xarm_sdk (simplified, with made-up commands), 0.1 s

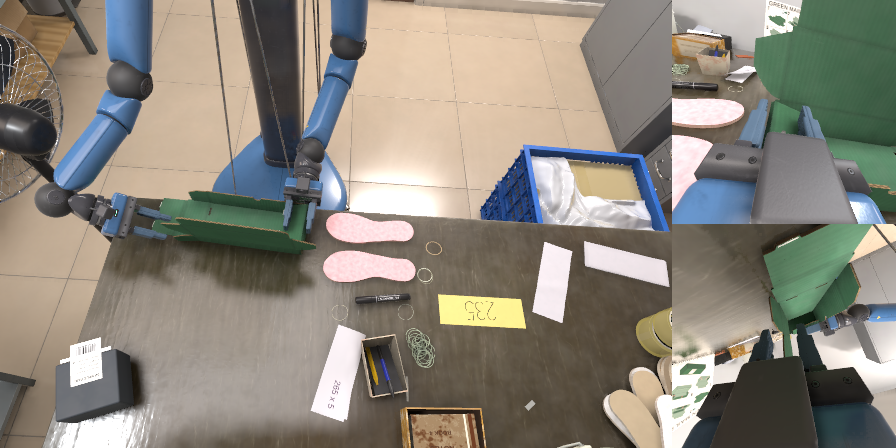R 541 -182 74, -6 83 -55, -97 7 21, 36. L 509 143 73, 100 -6 -5, -6 -100 0, 46. Base. Camera 980 226 973, -47 1 -88, -6 100 5
right.set_servo_cartesian([540.8, -182.4, 73.8, 158.6, 54.1, -111.4])
right.set_gripper_position(324)
left.set_servo_cartesian([508.7, 142.8, 73.1, 174.5, -87.4, 2.3])
left.set_gripper_position(412)
base.move(0.0, 0.0, 0.0)

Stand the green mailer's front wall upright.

right.set_servo_cartesian([542.4, -176.1, 72.4, 158.3, 54.4, -111.7])
left.set_servo_cartesian([508.9, 142.6, 67.2, 202.0, -87.9, -25.0])
base.move(0.1, -0.1, 0.0)
